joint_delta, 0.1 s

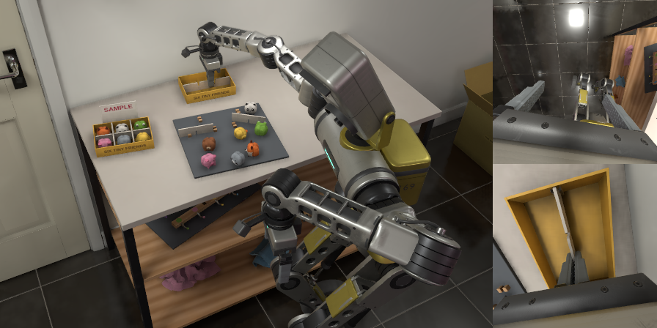R joints 96 77 -119 30 -69 80 -56, 303 -737 830, 0 0 -100, 12 -99 0, 3. L joints -13 128 39 120 -47 89 -133, 317 250 1066, 0 0 -100, 0 -100 0, 110. Torso joints 330. Base. Camera 542 935 2028, -16 -70 -69, -98 21 1

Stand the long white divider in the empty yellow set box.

R477490502482521495489497 L499502501499501499500500 B500500500
